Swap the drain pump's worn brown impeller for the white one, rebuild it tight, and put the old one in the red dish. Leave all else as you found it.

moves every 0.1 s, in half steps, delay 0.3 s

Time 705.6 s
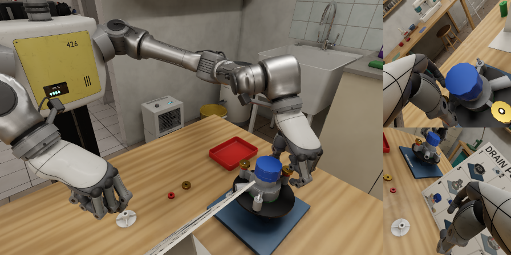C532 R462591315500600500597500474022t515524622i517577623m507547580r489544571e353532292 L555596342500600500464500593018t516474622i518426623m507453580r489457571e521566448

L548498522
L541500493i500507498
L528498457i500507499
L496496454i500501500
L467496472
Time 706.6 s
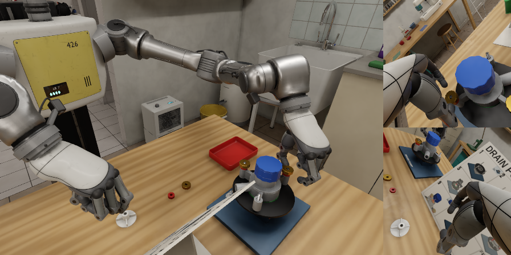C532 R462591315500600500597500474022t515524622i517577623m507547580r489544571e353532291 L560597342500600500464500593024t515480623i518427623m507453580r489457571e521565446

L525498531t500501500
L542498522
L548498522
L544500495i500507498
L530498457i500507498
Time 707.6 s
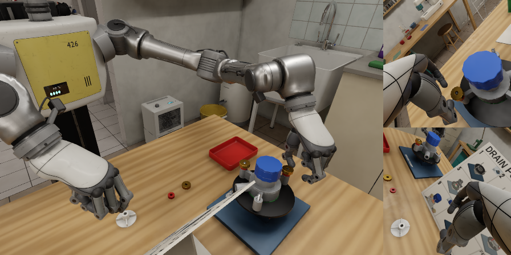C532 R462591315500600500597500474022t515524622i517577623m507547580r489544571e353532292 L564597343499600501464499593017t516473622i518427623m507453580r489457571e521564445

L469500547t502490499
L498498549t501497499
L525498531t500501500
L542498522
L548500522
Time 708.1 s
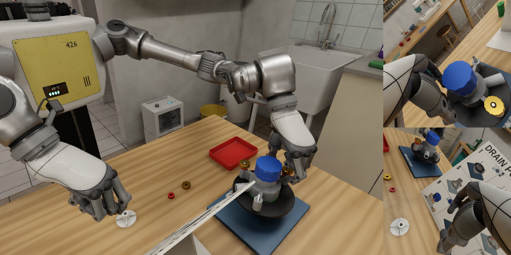C532 R462591314500600500597500474022t515524622i517577623m507547580r489544571e353532291 L554596345501600500464500593016t516471622i518427623m507453580r489457571e522567452

L543500493i500508498
L530498457i500507498
L496496452i500501500
L466496473
L456496485
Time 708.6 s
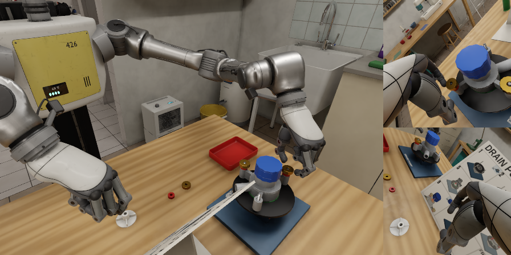C532 R462591315500600500597500474022t515524622i517577623m507547580r489544571e353532291 L563597348500600500464500593017t516472622i517426624m507453580r489457571e522566452

L454498485t501494499i500499500
L458498513t502491499
L469498547t502490499
L499498551t501497500
L525498531t500501500e507492513
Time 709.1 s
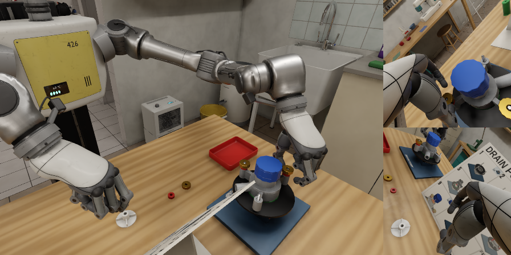C532 R462591316500600500597500474022t515524622i517577623m507547580r489544571e353532292 L558596341500600500464500593023t515479623i518427624m507453580r489457571e521566446

L542498522e504484501
L546498523i499504499
L532500507i500508498
L515498483i500508498
L501496477i500502500
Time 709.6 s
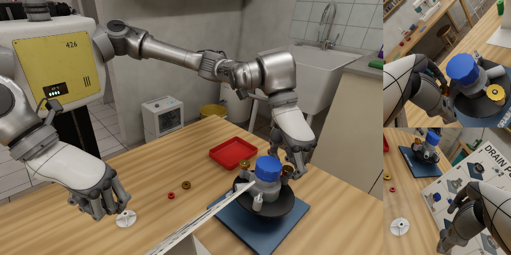C532 R461591314500600500597500474022t515524622i517577623m507547580r489544571e352532291 L558596348500600500465500594019t516472622i518420625m507453580r489457571e523566454

Li500500501
hold
Li500499500
L502498502
L510498490
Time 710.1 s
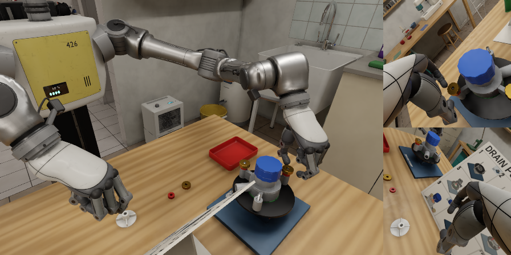C532 R462591315500600500597500474022t515524622i517577623m507547580r489544571e353532291 L563596346500600500464500593016t516472622i518427624m507453580r489457571e522565450

L513498477
L491498477
L466498487
L454498487
L452498486
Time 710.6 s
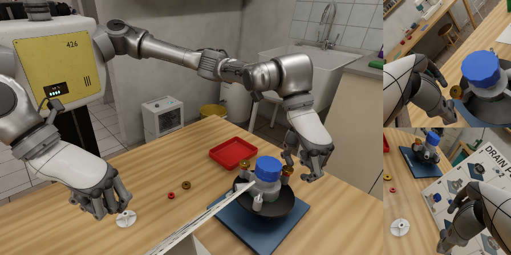C532 R462591315500600500597500474022t515524622i517577623m507547580r489544571e353532291 L565596344500600500464500593017t516472622i518426624m507453580r489457571e521564446

L458498513t502492499
L469498547t502491499
L499498551t501497500
L525498531t500501500
L542500522
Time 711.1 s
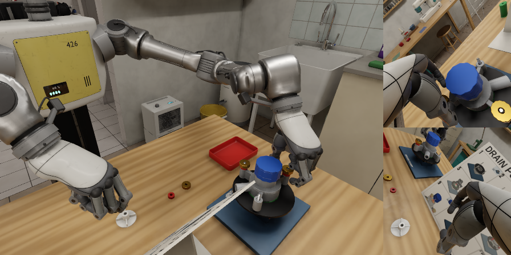C532 R462591315500600500597500474022t515524622i517577623m507547580r489544571e353532292 L556596342500600500464500593018t516474622i518426624m507453580r489457571e521566448

L550500522i499505499
L546500494i500509498
L530498459i500508498
L494496452i500501500
L465498471i500499500
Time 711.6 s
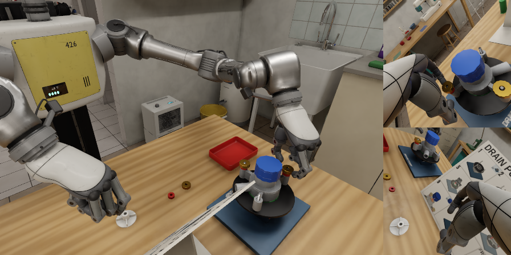C532 R461591314500600500597500474022t515524622i517577623m507547580r489544571e352532291 L561596349500600500465500593019t516472622i517422625m507453580r489457571e523566454

L456498485
L454498487t501494499i500499500e497506497
L458498515t502491499
L469498547t502491499
L498498549t501497500
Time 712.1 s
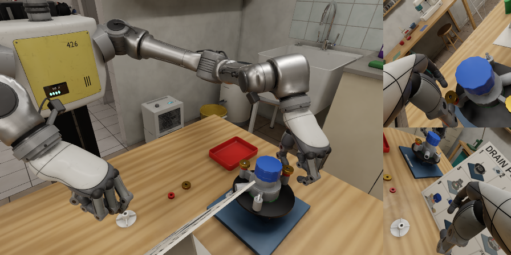C532 R462591315500600500597500474022t515524622i517577623m507547580r489544571e353532291 L560596342500600500464500593024t515479623i518427623m507453580r489457571e521565446

L527498531t500501500
L542498522
L548500522
L544500495i500508498
L530498459i500508498
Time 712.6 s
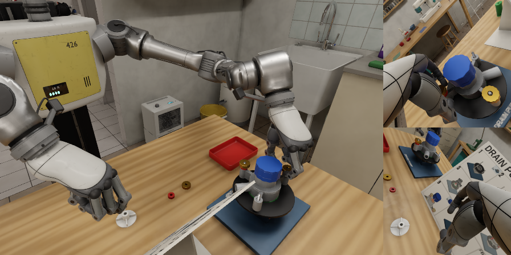C532 R461591315500600500597500474022t515524622i517577623m507547580r489544571e352532291 L556596347500600500465500594017t516471622i518422624m507453580r489457571e523567454

L496496452i500502500
L465496471i500499500
L456496485i500498501
L454498487
L458498515t502492499
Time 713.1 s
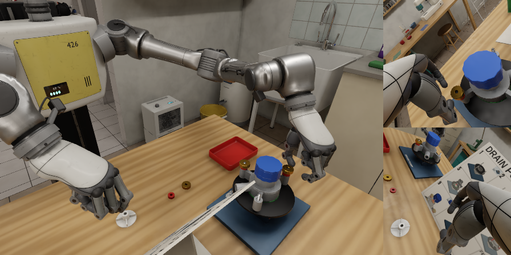C532 R462591315500600500597500474022t515524622i517577623m507547580r489544571e353532292 L564596343499600500464499593016t516472622i518428623m507453580r489457571e521564446

L469500547t502491499
L498498549t501497500
L527498529t500500501
L542498522t500502500
L548500522i499505499e504484501
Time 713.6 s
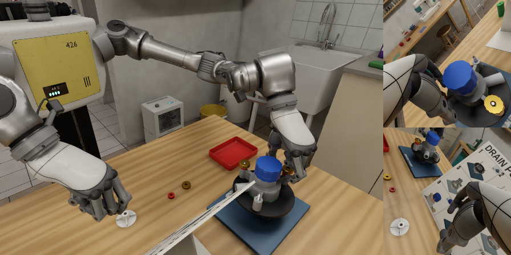C532 R462591314500600500597500474022t515524622i517577623m507547580r489544571e352532291 L554596345501600500464500593016t516472622i518426624m507453580r489457571e522568452

L543500493t500501500i499509498
L528498457i500507498
L496496452i500501499
L467496470i500499500
L455498483
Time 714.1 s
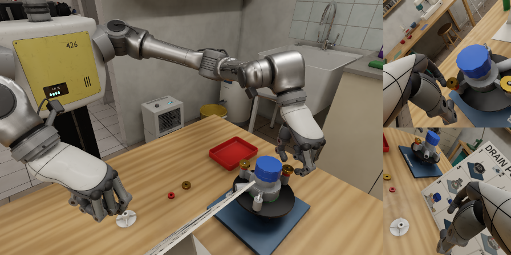C532 R462591315500600500597500474022t515524622i517577623m507547580r489544571e353532291 L563596349500600500464500593017t516472622i517426624m507453580r489457571e523565452

L456498485t501495499
L472498502t502491498
L491500524t502491498
L511498530t501494499
L519496522t500499500
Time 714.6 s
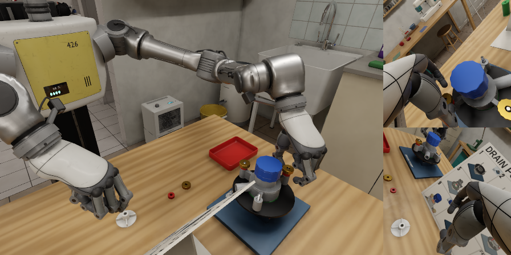C532 R462591315500600500597500474022t515524622i517577623m507547580r489544571e353532292 L558596341500600500464500593022t515478623i518427623m507453580r489457571e521565446

L515496511t500502501
hold
hold
L498498502t500498500i500501500
Lt501495500i501505500
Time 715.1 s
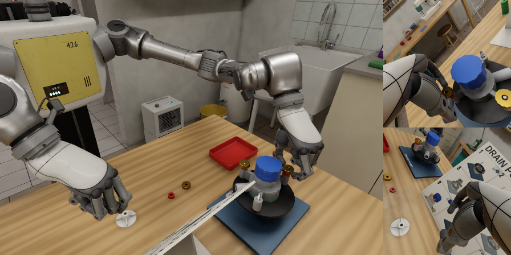C532 R462591315500600500597500474022t515524622i517577623m507547580r489544571e352532291 L559596345500600500464500593014t516470622i518427623m507453580r489457571e522566450

hold
Lt501495500i500505500
Lt500497499i500502499m500500499
Lt501492498i501507497m500500497r500499498
Lt501488495i502512494m500500496r500500497
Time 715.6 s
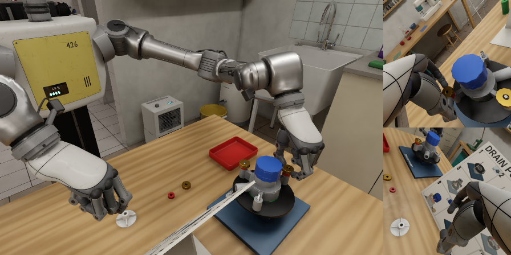C532 R462591315500600500597500474022t515524622i517577623m507547580r489544571e353532291 L559596345500600500464500593011t517468622i518429624m507453580r489457571e522566450

Lt501487495i502513494r500500497
Lt501487496i502514495m500500497r500500497
L498494502t501487496m500500497r500500497
L498492502t501487497m500500497r500500497
L498492500t501487496m500500497r500499497
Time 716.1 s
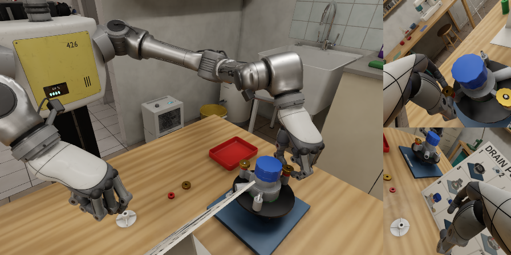C532 R462591315500600500597500474022t515524622i517577623m507547580r489544571e353532291 L559596345500600500464500593009t517466621i518430623m507453576r489456568e522566450

L498492500t501487496m500500497r500499497
Lt501487496m500500497r500499497
Lt501487496m500500497r500499497
Lt501487496m500499497
Lt501487496r500499499
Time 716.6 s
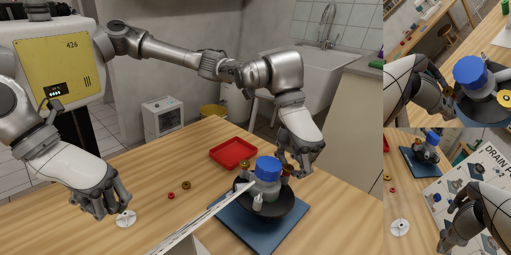C532 R462591315500600500597500474022t515524622i517577623m507547580r489544571e353532291 L559595345500600500464500593009t517467622i518431624m507453571r489455563e522565450

Lt501487496r500499499
Lt501487496
L498494502t501487496
L498480502t500487496
L499466504t500487496
L506472517t500491498i502509496
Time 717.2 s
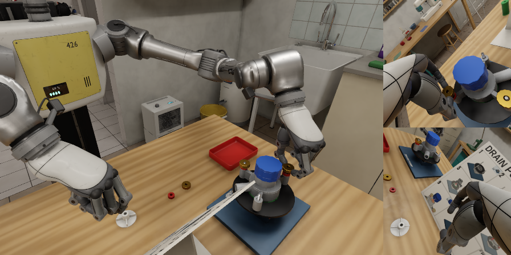C532 R462591315500600500597500474022t515524622i517577623m507547580r489544571e353532291 L559595345500600500464500593009t517467622i518431624m507452568r489454560e522565450

L513490534t500495499i501506498m500499499
L522528553t500495499
L528560564t500494498
L531578569t500493498i501507497
L531580569t500493498e500536557
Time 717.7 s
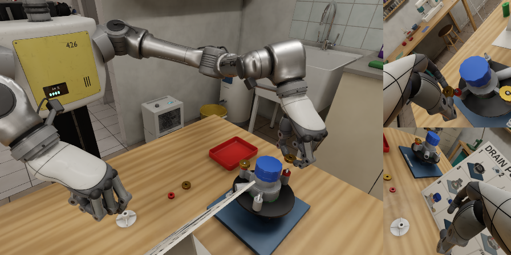C532 R462591315500600500597500474022t515524622i517577623m507547580r489544571e353532291 L561591350500600500464500593010t517467622i518431624m507451568r489454560e523563452

L529580567t500493498
L525578560t500492498
L517566539t500492498
L508552519t500492498
L501538506t500492498
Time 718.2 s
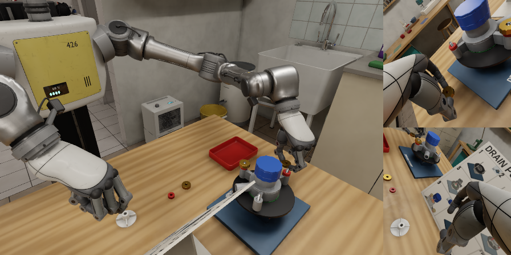C532 R462591315500600500597500474022t515524622i517577623m507547580r489544571e353532291 L569611367500600500464500593011t517467622i518431623m507451567r489454560e524572468

L498530502t500494498i501505498
L496514501t500498499i500502499
Lt500501500i500499500
hold
Lt500501500i500499500
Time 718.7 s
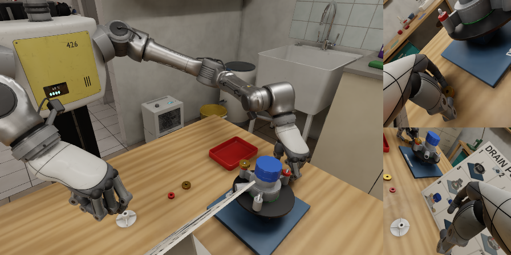C532 R462591315500600500597500474022t515524622i517577623m507547580r489544571e353532291 L571623371500600500464500593011t517467622i518430623m507451567r489454560e522579472

Lt500501500i500499500
Lt500503500i500497500
Lt499507499i499492500m500501504r500501503
Lt499507499i499492500m500501506r500501506
Lt500504500i499493500m500501506r500501506
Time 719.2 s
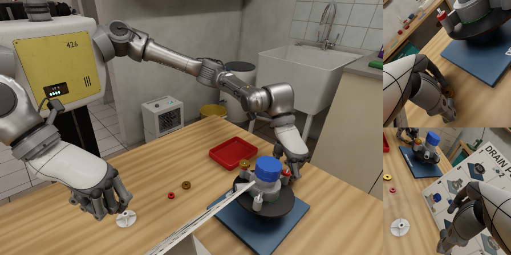C532 R462591315500600500597500474022t515524622i517577623m507547580r489544571e353532291 L571623371500600500464500593014t516470622i518429623m507451567r489454560e522579472

Li499496501m500500507r500501506
Lt500499501m500500506r500501505
Lt500499500m500501505r500501504
Lm500501503
Li500500501r500501501
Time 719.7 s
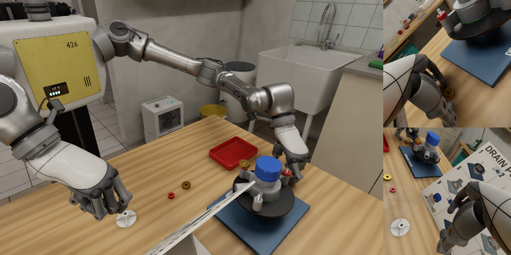C532 R462591315500600500597500474022t515524622i517577623m507547580r489544571e353532291 L571623370500600500464500593024t515476622i517421623m507452576r489455568e522579472

L500496500t500502500i500498500
L500478500
L498458500i500499500
L497442497i500502500
L499438488t500498500i500502500
L503440469t501495500i501505500
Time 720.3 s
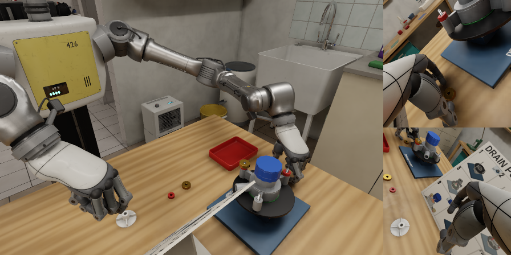C532 R462591315500600500597500474022t515524622i517577623m507547580r489544571e353532291 L571622370500600500464500593025t515477622i517419624m507453580r489457571e522579472

L503440446i501505500
L493436428t501496500i501505500
L479432421t500499500i500501500
L456432430t500495499i500505498m500500499r500500499
L441438443t500501500i500501500m500500501r500500501
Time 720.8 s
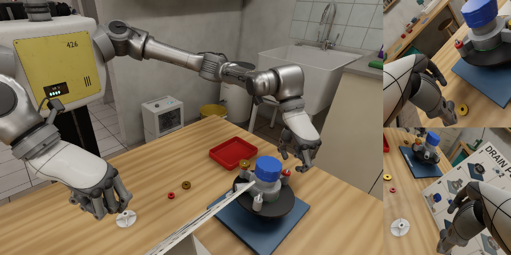C532 R462591315500600500597500474022t515524622i517577623m507547580r489544571e353532291 L572607364500600500464500593019t516473622i517424624m507453580r489457571e524571465

L445458461t500495499i501505499m500500499r500500499e495482468
L460482478t500501501i500500501m500500501r500500501e496492482
L479496490
hold
Lt500501500
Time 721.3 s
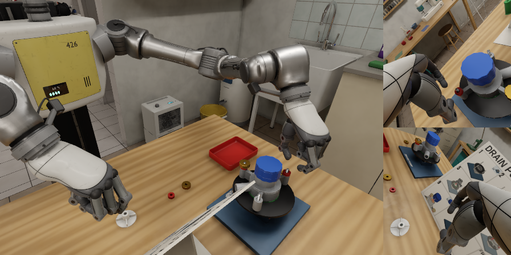C532 R462591315500600500597500474022t515524622i517577623m507547580r489544571e353532291 L562592347500600500464500593014t516471622i518428623m507453580r489457571e523563451

hold
hold
L499512504t500499500i500501500
L497528505
L497532505
L498526502
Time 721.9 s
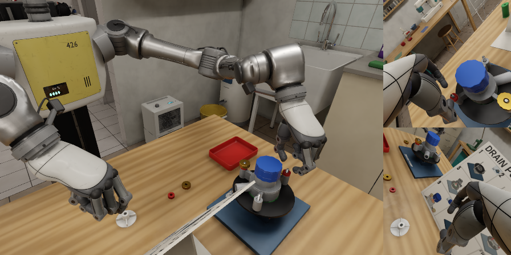C532 R462591315500600500597500474022t515524622i517577623m507547580r489544571e353532291 L559592345500600500464500593014t516471622i518428624m507453580r489457572e522563450

L498516502
hold
hold
Lt500498500i500502500
Lt501495500i500505500
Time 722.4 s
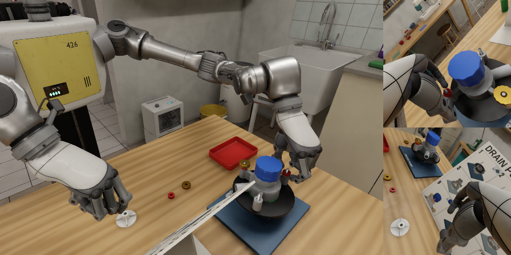C532 R462591315500600500597500474022t515524622i517577623m507547580r489544571e353532291 L559599346500600500464500593013t516470622i518429624m507453580r489457572e522567451

Lt501495500
Lt501495500i501505500
Lt501495500i500501500
Lt501495500
Lt500498499i500503499
Lt500496498i501507497m500500498r500499498
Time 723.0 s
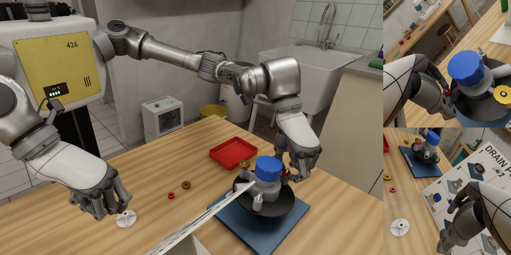C532 R462591315500600500597500474022t515524622i517577623m507547580r489544571e353532291 L559599346500600500464500593006t517465622i518432624m507453580r489457572e522567451

Lt500494497i502510496m500500496r500500497
Lt501493497r500500497
Lt500493498m500500497r500500497
Lt500493498m500500497r500500497
Lt500493498m500500497r500500497
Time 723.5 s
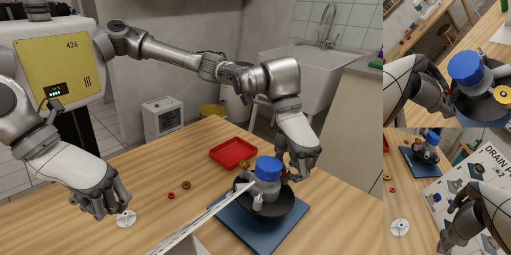C532 R462591315500600500597500474022t515524622i517577623m507547580r489544571e353532291 L559599346500600500464500593004t517463622i518434624m507453578r489456570e522567451

Lt500493498m500500497r500500497
Lt500493498m500500497r500499497
L498496502
L498486502t500493498m500500497r500499497
L498474502
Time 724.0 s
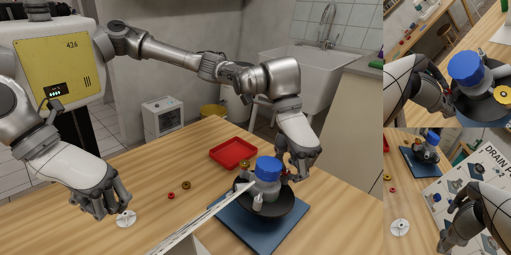C532 R462591315500600500597500474022t515524622i517577623m507547580r489544571e353532291 L559599346500600500464500593003t517463622i519434624m507453573r489456565e522567451

L498466502
L498464502t500493498m500499498r500499499
L501454504
L503446505
L521468514
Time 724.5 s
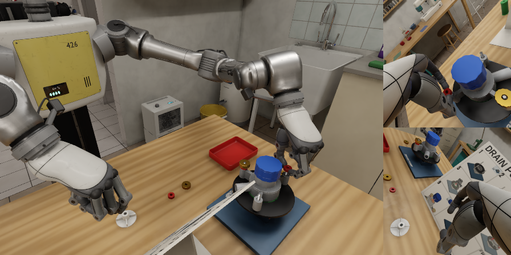C532 R462591315500600500597500474022t515524622i517577623m507547580r489544571e353532291 L559594345500600500464500593003t517463622i519434624m507453570r489455561e522565450

L542502524
L560540532
L567566537
L570580538
L568584539
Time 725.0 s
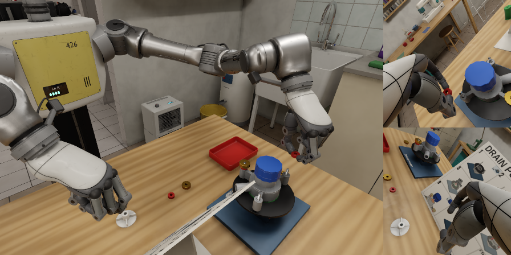C532 R462591315500600500597500474022t515524622i517577623m507547580r489544571e353532291 L563587348500600500464500593004t517463622i519434623m507452568r489454561e523560450

L561584536
L551586530
L530576518
L510562508
L498544502
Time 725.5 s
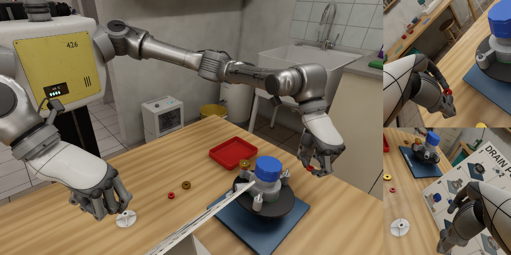C532 R462591315500600500597500474022t515524622i517577623m507547580r489544571e353532291 L581607357499600500464499593004t517463622i519434623m507452568r489454561e522567451

L496530501t501495498i501506498m500499500r500499500e494508489
L497516503t500498499i500502499m500499500r500499500
Lt500501500i500499500m500501500r500501500
Lm500501500r500501500
Lt500501500i500499500
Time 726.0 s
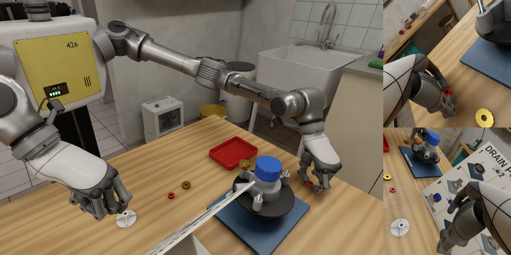C532 R462591315500600500597500474022t515524622i517577623m507547580r489544571e353532291 L585623359500600500464500593004t517463622i519434624m507452568r489454561e520572449

Li500499500
Lt500503500i500496500
Lt499507500i499492501m500500504r500501503
Lt499507500i498490501m500501506r500501506
Li498491501m500500506r500502507
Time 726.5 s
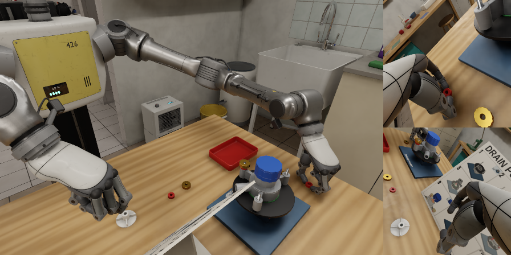C532 R462591315500600500597500474022t515524622i517577623m507547580r489544571e353532291 L586623359500600500464500593007t517465622i519433623m507452568r489454561e520572450

Li498494500m500500507r500501506
Lm500500506r500501505
Lr500500503
Li499499501m500500502
Li499500501
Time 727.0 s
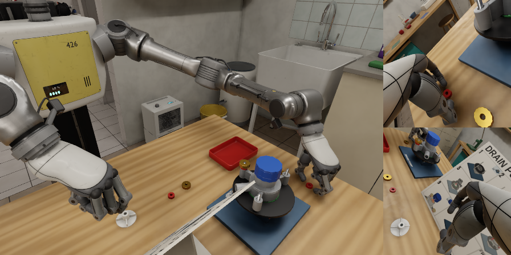C532 R462591315500600500597500474022t515524622i517577623m507547580r489544571e353532291 L586623359500600500464500593018t516473622i517423623m507453575r489457568e520572450

L498494500t500502500i499497501
L498476500500494500500
L497452503500490500500i499498500
L487438505500484500500t500501500i500502500
L477438505500476500500t500499500
L469450507500464500500t500499500
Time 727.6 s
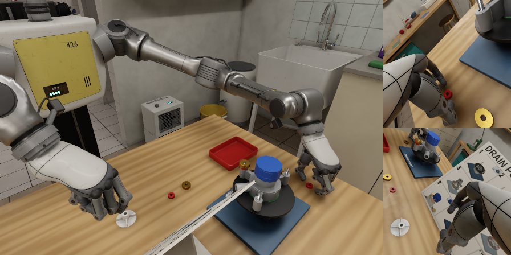C532 R462591315500600500597500474022t515524622i517577623m507547580r489544571e353532291 L586622359500600500463500593021t516474622i517421624m507453580r489457571e520572450

L461462508500454500500t500496500i500503499
L447466511500444500500t500499500i500502500
L433462512500436500500t500499500i500502500
L424460510500432502500t500501500i500501500
L421458505500430502500
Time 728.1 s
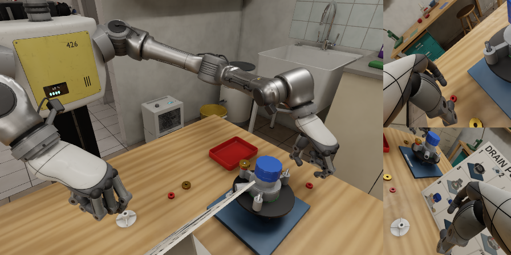C532 R462591315500600500597500474022t515524622i517577623m507547580r489544571e352532291 L580608360500600500439500579019t516473622i517423624m507453580r489457571e522571458

L424458498502430502500e487496441
L424458490502430502500e482492424
L424456481504432501500e474488405
L425458475504432501500e475464401
L428460468504434501500e495388421
